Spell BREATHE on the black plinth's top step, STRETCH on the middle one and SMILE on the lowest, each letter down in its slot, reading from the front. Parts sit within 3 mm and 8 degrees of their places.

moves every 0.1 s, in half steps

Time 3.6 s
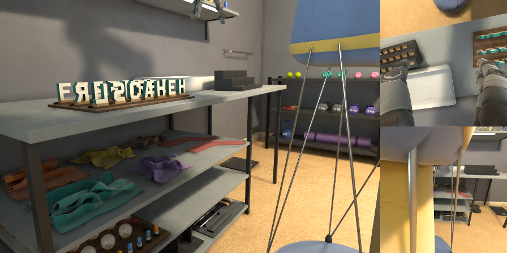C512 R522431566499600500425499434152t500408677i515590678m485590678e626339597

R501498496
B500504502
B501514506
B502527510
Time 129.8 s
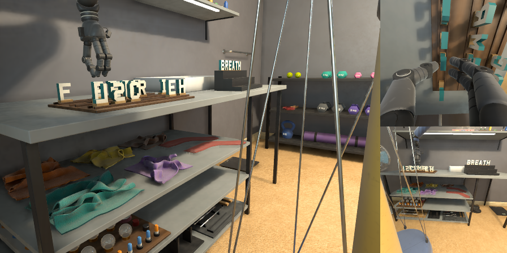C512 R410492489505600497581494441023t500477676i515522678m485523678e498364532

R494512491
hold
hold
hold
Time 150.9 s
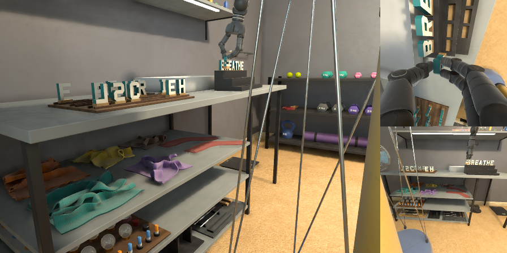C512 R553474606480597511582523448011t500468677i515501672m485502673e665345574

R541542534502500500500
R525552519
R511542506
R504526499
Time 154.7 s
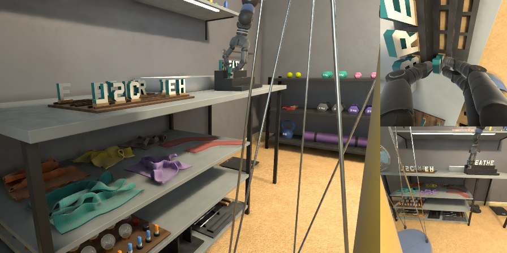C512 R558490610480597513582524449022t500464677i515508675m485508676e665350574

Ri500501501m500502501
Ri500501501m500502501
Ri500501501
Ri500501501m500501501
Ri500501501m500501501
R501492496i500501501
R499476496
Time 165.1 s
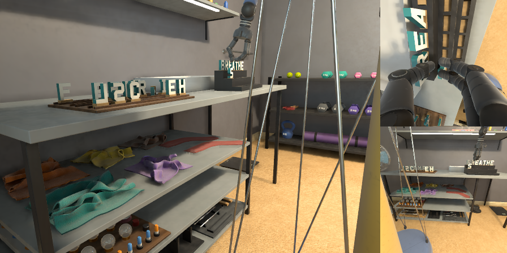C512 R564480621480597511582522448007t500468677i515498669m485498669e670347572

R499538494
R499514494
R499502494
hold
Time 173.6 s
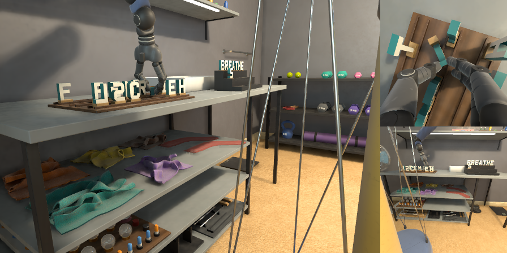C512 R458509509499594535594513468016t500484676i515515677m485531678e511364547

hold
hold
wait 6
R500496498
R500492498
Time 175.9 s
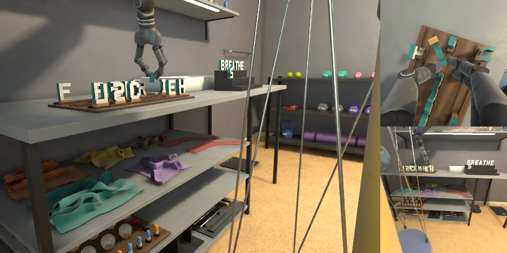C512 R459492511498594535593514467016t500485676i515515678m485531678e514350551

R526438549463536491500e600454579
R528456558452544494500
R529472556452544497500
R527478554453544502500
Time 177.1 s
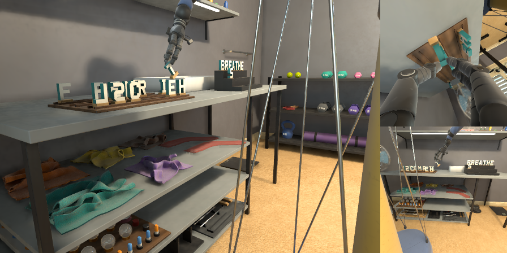C512 R474481540470582450540464416016t500485676i515515678m485531678e601365585

R532524538471542537500
R530526536477538537500
R527530533481536535500
R525530533483536536500
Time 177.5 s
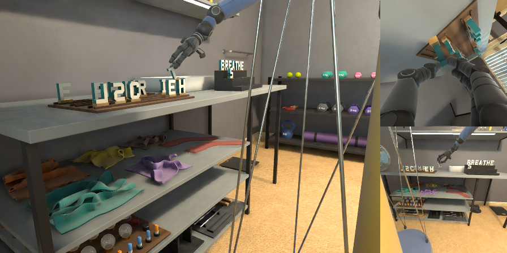C512 R479486548439561450527456414016t500485676i515515678m485531678e628377581

R526538537485534536500
R531550540490534535500e563560467
R529554534493526527500
R519542520
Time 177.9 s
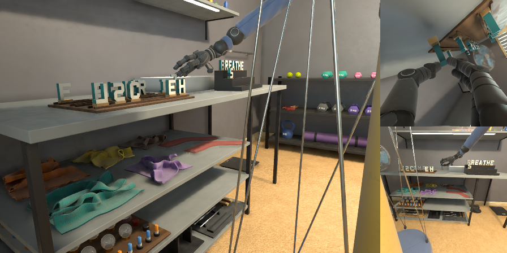C512 R484495557418542461518454413016t500485676i515515678m485531678e641388575

R507528505501506506500
R502512500
R500502498
hold
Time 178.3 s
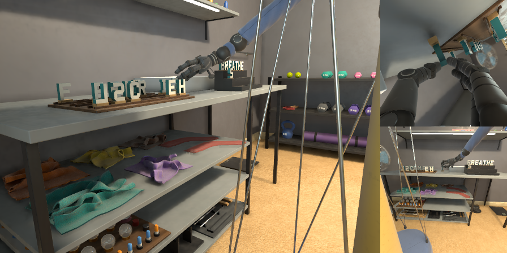C512 R485499558416540463517454413016t500485676i515515678m485531678e641391574

hold
R502506498497500506500
R504512499494498509500
R502514498497498508500
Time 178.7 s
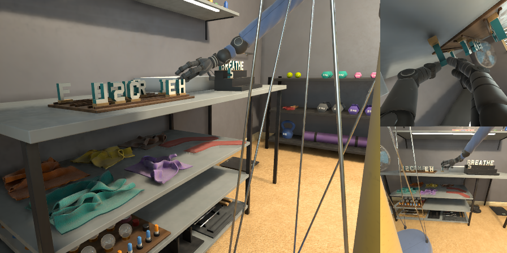C512 R485500558415536461519453414016t500485676i515515678m485531678e641393573

R500512498
hold
hold
R501498496
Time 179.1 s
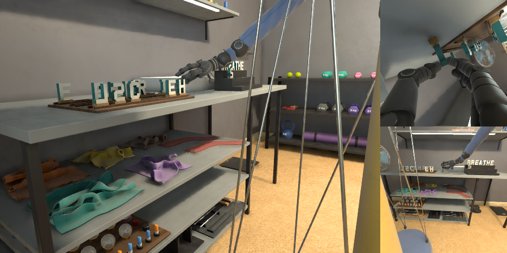C512 R485502559415535461520453414016t500485676i515516678m485531678e640395572

hold
Rt500494500i500504500
Rt500496498i500504499
Rt500496498i500504499
Rt500493500i500505500
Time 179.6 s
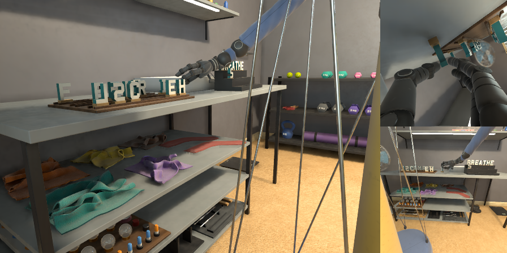C512 R485502558415535461520453414021t500481674i515519677m485531678e640395572

Rt500495502i500504501
hold
Ri500501501
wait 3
R504492499
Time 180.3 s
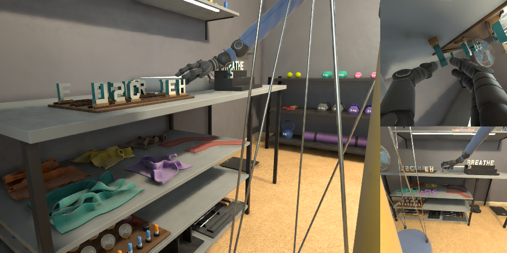C512 R485502558415535461520453414028t500476676i515523678m485531678e640395572

R510484502
R515474505
R517466505
R521462508
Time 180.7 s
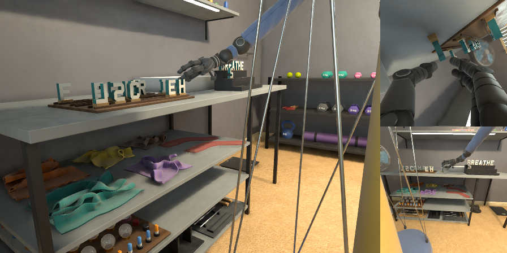C512 R488498560415535461520453414028t500476676i515523678m485531678e644392573

R523462508
R516476503
hold
hold
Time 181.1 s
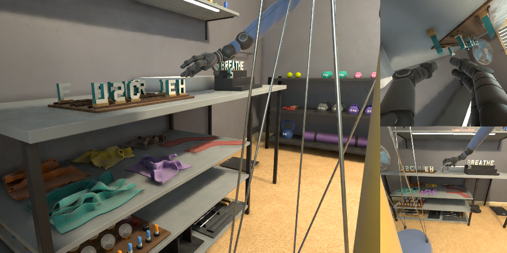C512 R491493561415535461520453414028t500476676i515523678m485531678e648388573

hold
R497494495504500489500
R495490493510500475500
R493486493514500470500
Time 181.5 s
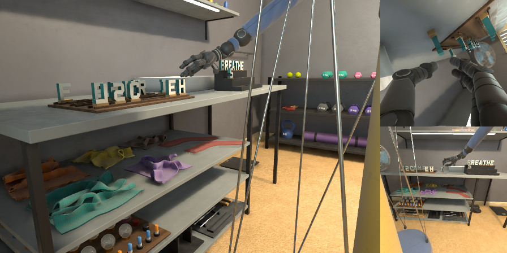C512 R490493561418543463516455412028t500476676i515523678m485531678e647385574

R496488491514500468500
R495488493514500468500
R493488493514498468500
R491490492514498466500
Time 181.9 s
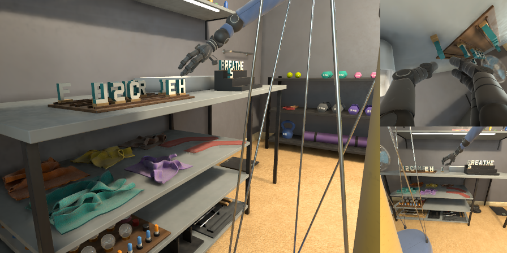C512 R490492560430564468507461408028t500476676i515523678m485531678e644378577

R488492490515500464500
R486492487515500464500
R486492485517498462500e421476522
R488492488517498462500e409476522
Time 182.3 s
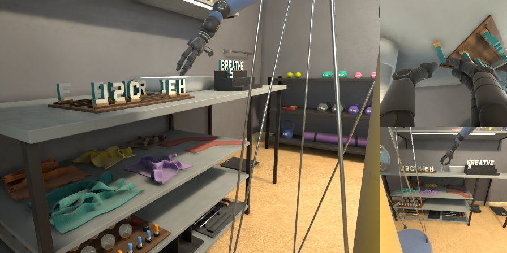C512 R488492558448582476498471404028t500476676i515523678m485531678e631374581

R486492487517500462500e401480519
R486494485515500462500e394482516
R484492487515500462500
R486494487517500462500
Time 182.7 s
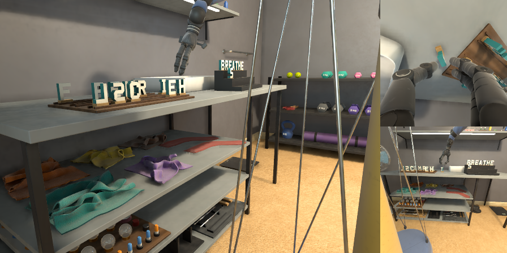C512 R486491556471595487492484402028t500476676i515523678m485531678e610370584

R486494485517500462500
R484494487517500462500
R486494487515500464500
R492496490510500475500
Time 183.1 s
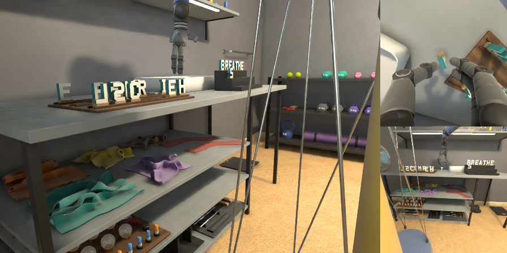C512 R484491554495600498490497401028t500476676i515523678m485531678e585367583

hold
R501496496
hold
hold
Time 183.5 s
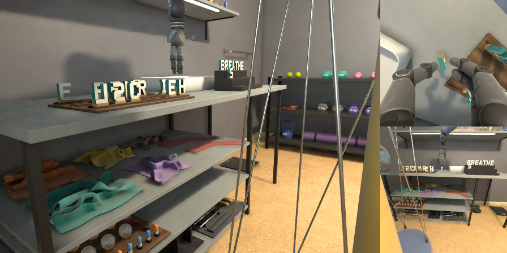C512 R484490554500600500490500401028t500476676i515523678m485531678e580366582

hold
R497498495
R497498495
hold
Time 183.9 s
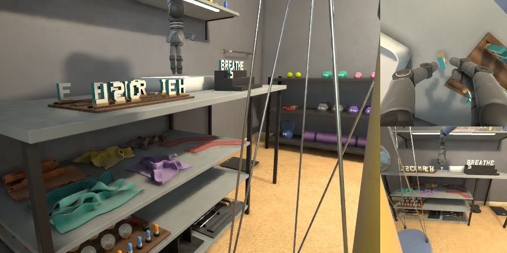C512 R483491554500600500490500401028t500476676i515523678m485531678e579366582

hold
hold
R501482496
R499468496
R494470491502494500500
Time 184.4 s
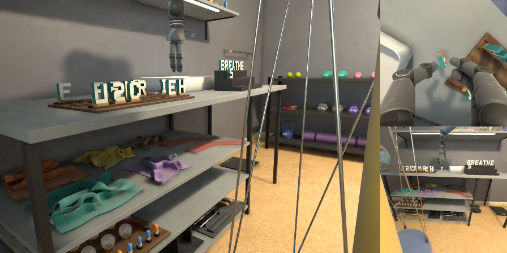C512 R483488554500600500490500401028t500476676i515523678m485531678e580365582

R492486486504488499500
R492502488506478499500e476496496
R495514493508472499500e480496496
R499518496510468500500
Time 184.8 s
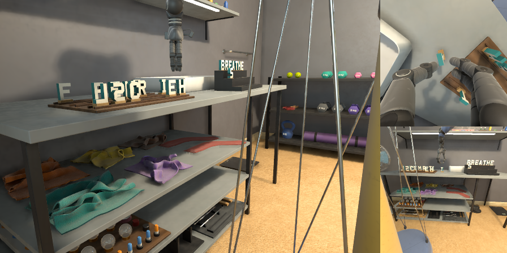C512 R481488552500600504505504400028t500476676i515523678m485531678e576363582

R501518496510468502500
R501522494510470502500
R503524494510472502500
R501524496506484501500
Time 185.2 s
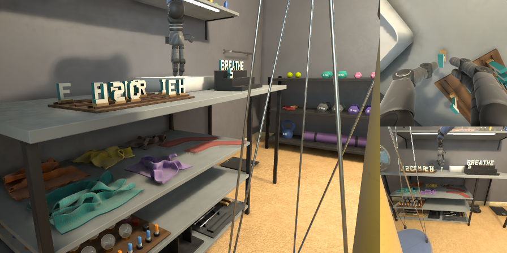C512 R482493552497599511527512405028t500476676i515523678m485531678e575365581

R500522498
R500512498
R501502496
hold
hold
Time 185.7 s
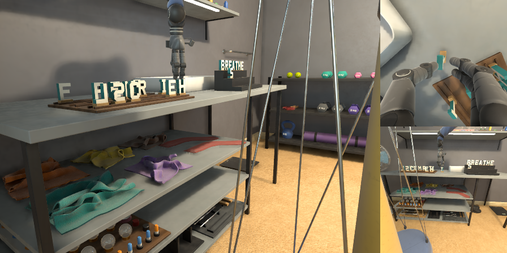C512 R481497552497599512529512405028t500476676i515523678m485531678e574367581

hold
hold
hold
R500496498
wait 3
Rt500493500i500496501m500496501
hold
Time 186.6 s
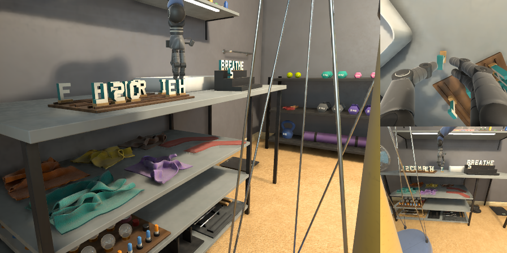C512 R481496552496599512529512405030t500473676i515521679m485529678e575366581

Rt500492500i500496501m500496501
Rt500493500i500495500m500496501
Ri500494499m500496501
Ri500494499m500496501
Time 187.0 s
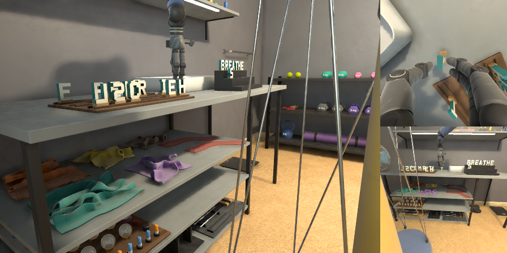C512 R481497552496599512529512405033t500465676i515515679m485524680e574366581

Ri500494499m500495500
Rm500495500
Rm500494499
Rm500494499
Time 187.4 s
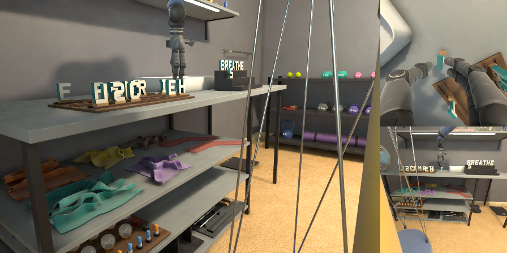C512 R481497552496599512529512405028t500464676i515510678m485518679e574366581

Rm500494499
Rm500494499
R501498496
R501502494m500497499
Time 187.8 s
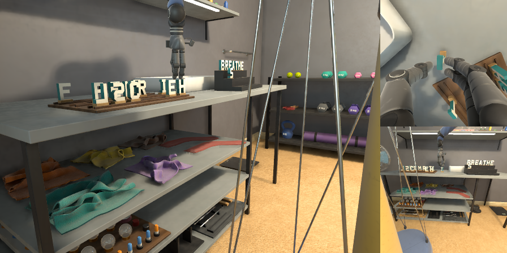C512 R482497552496599512529512405024t500464676i515510678m485512678e574367581

R501508492m500498500
R499516494
R499522496
R500522498
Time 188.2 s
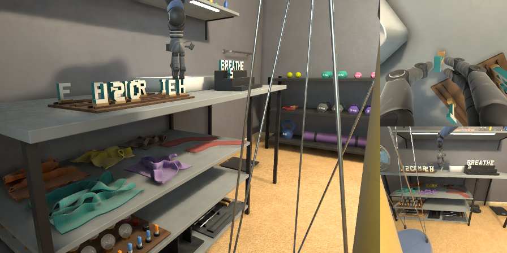C512 R481501551497599512529512405024t500464676i515510678m485511678e574369580

R502518500
hold
R501500496
hold
hold
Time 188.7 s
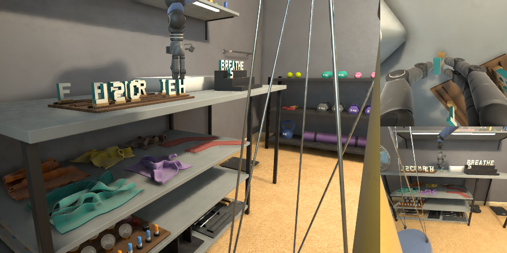C512 R482503551497599512529512405024t500464676i515510678m485510678e574371580

Rt500504500i500494497m500495497
Rm500494497
R500498498
Ri500496498m500496498
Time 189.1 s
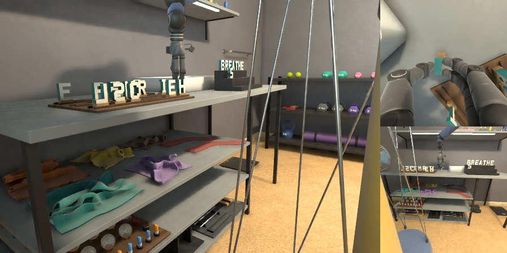C512 R482503551496599512529512405015t500468676i515505675m485506676e574371580

Ri500497498m500497498
Rm500497498
Rt500502500i500497498m500496498
Rt500503500i500496498m500495497
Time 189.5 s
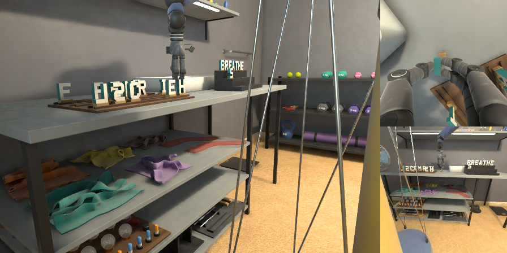C512 R482503551496599512529512405014t500467677i515503674m485503674e574371580

Rt500504500i500496498m500494497
Rt500505499i500495497
Rt500506498m500495497
hold
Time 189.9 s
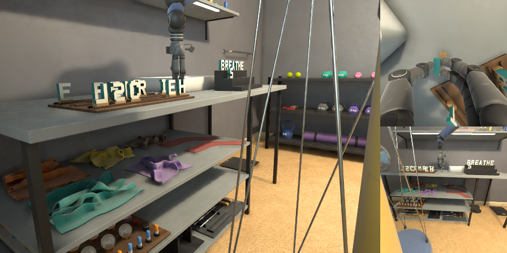C512 R482503551496599512529512405012t500467677i515502673m485501673e574371580

hold
hold
R500494498
R502478498
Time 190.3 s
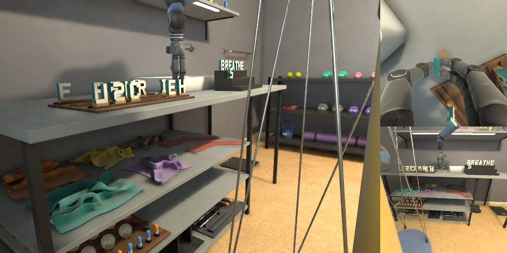C512 R482503551496599512529512405012t500467677i515502673m485501672e574371580

R508458503e515476509
R527434517e536460515
R547418535500498500500e564450520
R570416551500492500500e597444524
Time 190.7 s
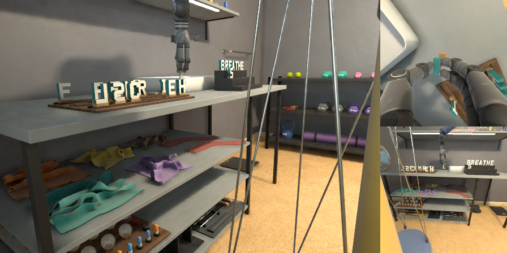C512 R489488557496599512530513406012t500467677i515502673m485501672e582362583

R586424564502484500500e615452518
R595434572502480500500e628456513
R596442574502478500500e631458505
R598448574502476500500
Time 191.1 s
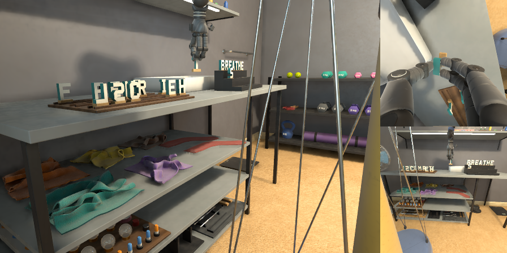C512 R509475574492599513544515412012t500467677i515502673m485501672e609352586

R600450577504476501500
R600452579504474501500
R597452580504474501500
R599454581504474503500e626478468
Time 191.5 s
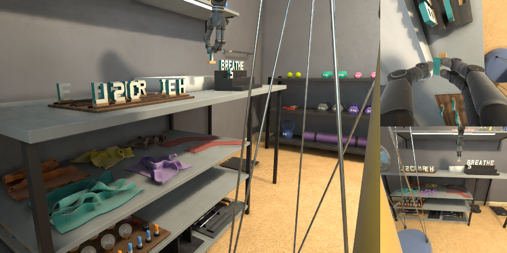C512 R530465592488598514561518422012t500467677i515502673m485501672e639347583

R599460581504472503500
R603466581504472503500
R603476581504476503500
R594494574502478502500
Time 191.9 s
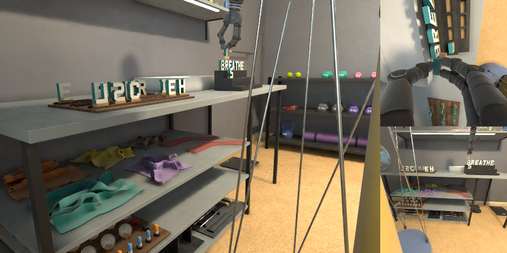C512 R552460610483598513574521436012t500467677i515502673m485501672e664344575

R582514565502482502500
R561542547502484500500
R543566530504486501500e516506493
R522582514504488503500
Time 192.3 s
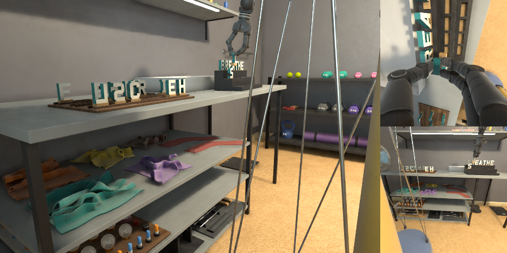C512 R564471621481597512581522446012t500467677i515502673m485501672e673346570

R508586503502492502500
R501572494502496500500
R497546493
R499522494
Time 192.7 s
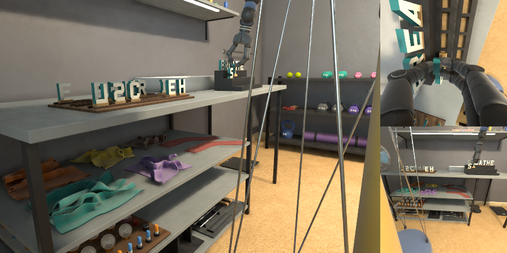C512 R564485621480597512582523448012t500467677i515502673m485501672e669349572

hold
hold
hold
hold
hold
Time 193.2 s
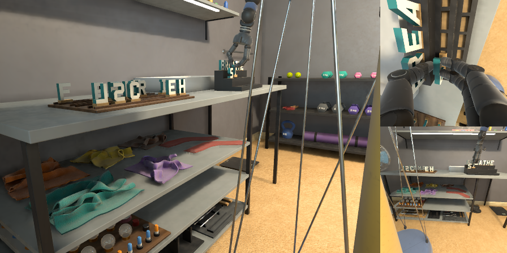C512 R564485621480597512582523448012t500467677i515502673m485501672e669349572

hold
R498496498
hold
hold
hold
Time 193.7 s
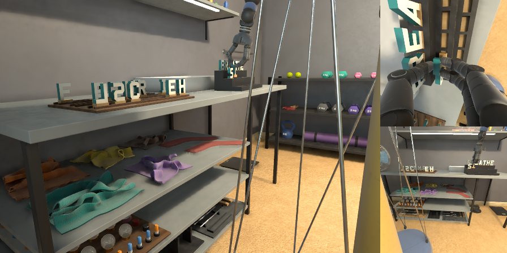C512 R564485621480597512582523448012t500467677i515502673m485501672e669349572

R500500498502498500500
R502502500504496501500
R502502498504498501500
R501502496
